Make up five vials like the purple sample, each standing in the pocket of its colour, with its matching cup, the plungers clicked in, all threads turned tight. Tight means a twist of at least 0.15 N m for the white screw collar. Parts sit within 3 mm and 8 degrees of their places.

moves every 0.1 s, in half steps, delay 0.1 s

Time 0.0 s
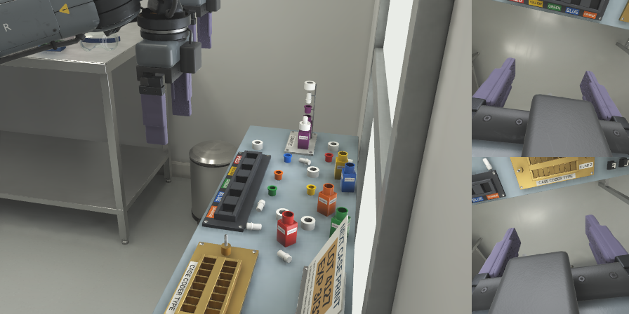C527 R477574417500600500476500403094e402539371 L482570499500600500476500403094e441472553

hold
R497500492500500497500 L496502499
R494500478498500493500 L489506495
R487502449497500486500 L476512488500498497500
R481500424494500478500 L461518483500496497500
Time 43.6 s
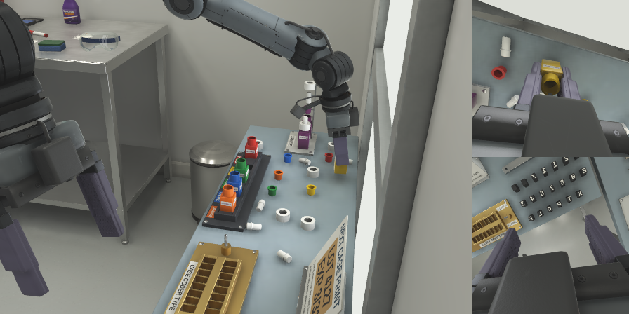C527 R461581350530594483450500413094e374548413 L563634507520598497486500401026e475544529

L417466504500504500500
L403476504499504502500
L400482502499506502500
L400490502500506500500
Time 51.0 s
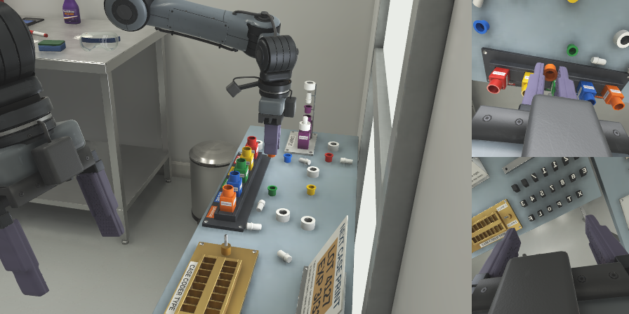C527 R461581350530594483450500413094e374548413 L520622496500600500477500403019e446549523

L442474425
L441484422
L441492422
L442500420
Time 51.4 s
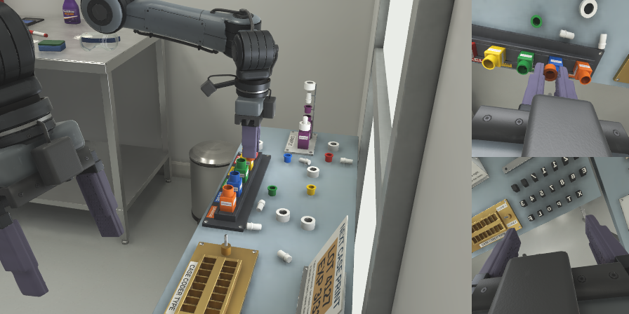C527 R461581350530594483450500413094e374548413 L506617477500600501477501403019e435549517

L448512430
L461520446
L477524470
L491522491
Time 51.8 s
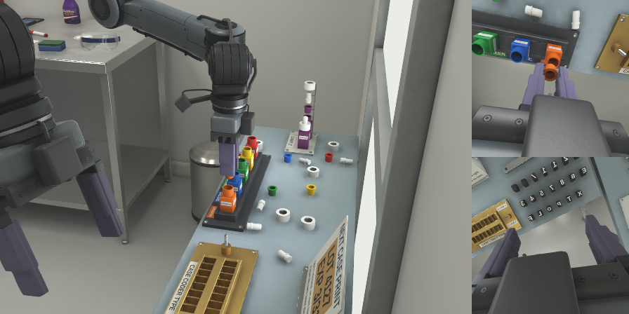C527 R461581350530594483450500413094e374548413 L498620465500600501476501403019e438548523

L500514500
hold
hold
hold
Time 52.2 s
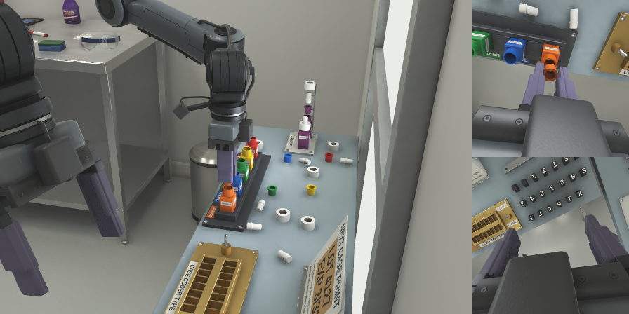C527 R461581350530594483450500413094e374548413 L497623465500600500477500403019e441548526

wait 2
L502504501e510500503
L502510501499502502500e515500506
L502512501499504502500e512500506
L500510500500508500500
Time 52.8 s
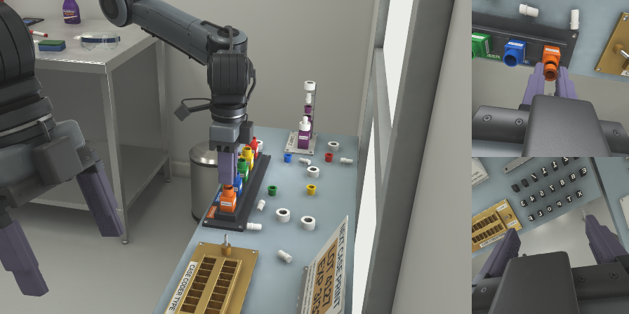C527 R461581350530594483450500413094e374548413 L498624465499600500475500403019e443548527

L500508500500520500500
L502506501500532500500
L500508500500536500500
L498508499500538500500
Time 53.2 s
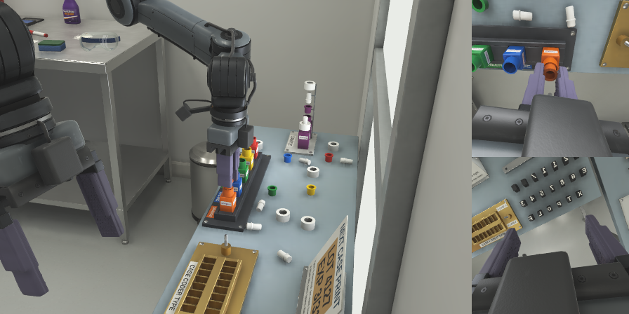C527 R461581350530594483450500413094e374548413 L498625465499600500459500409019e446548528

L497508501500538500500
L497508501500538500500
L499508502500534500500
L499506502500528500510
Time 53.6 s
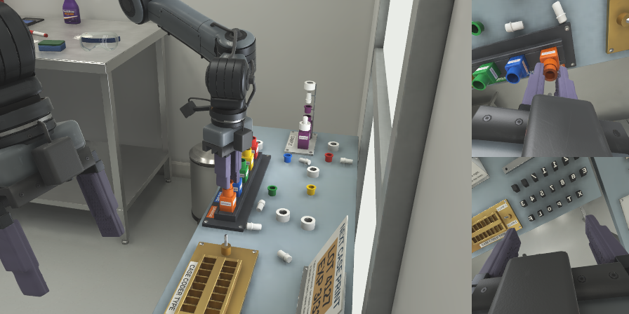C527 R461581350530594483450500413094e374548413 L498626465500600500433500426019e453547531

L498504499500518500500
L498504499
hold
L502498501
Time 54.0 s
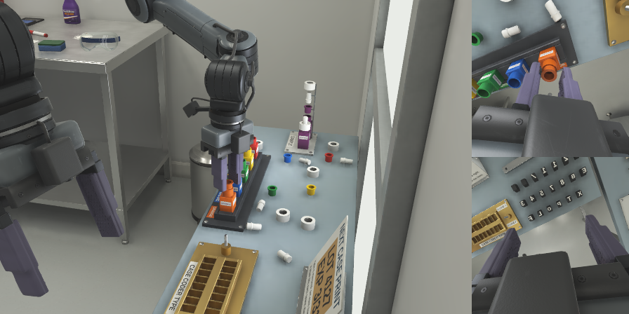C527 R461581350530594483450500413094e374548413 L497627465500600500428500431029e455547532

L502486501
L500478500
L498484499
hold
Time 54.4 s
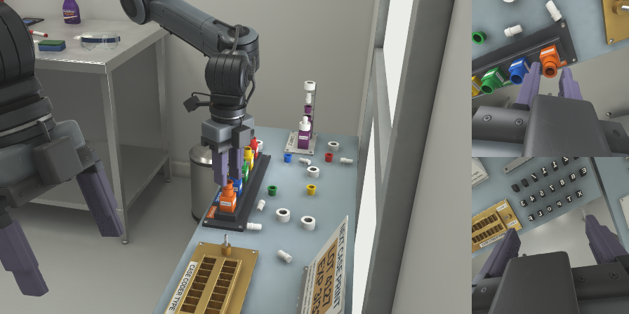C527 R461581350530594483450500413094e374548413 L497624465500600500428500431029e452547530

hold
L500500500500500500483
hold
hold
hold
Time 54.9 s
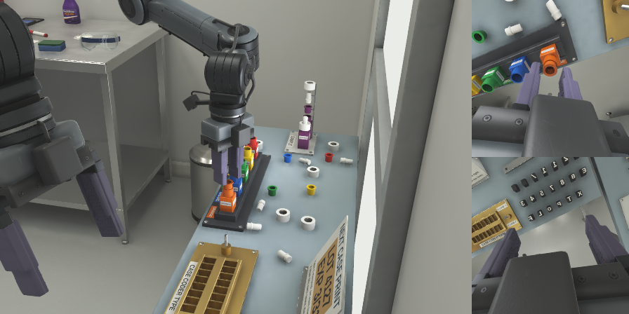C527 R461581350530594483450500413094e374548413 L497623465500600500428500431024e452547530

hold
hold
hold
L500506500
L500514500
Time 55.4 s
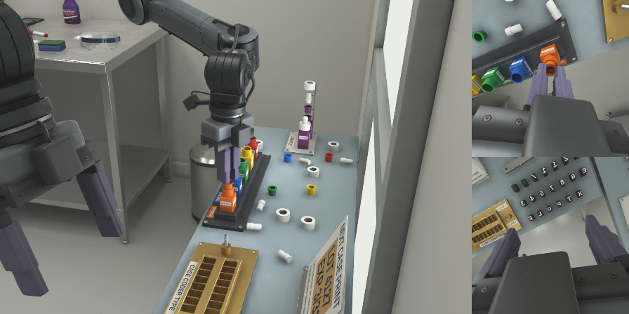C527 R461581350530594483450500413094e374548413 L497624465500600500428500431012e452547530

L500518500
L499520502
L496528503
L496532503
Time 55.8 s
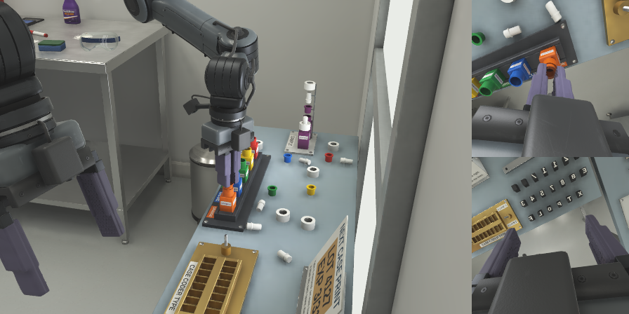C527 R461581350530594483450500413094e374548413 L498626465500600500427500431012e454547532

L496530503
L498526504
L496524503
hold
hold
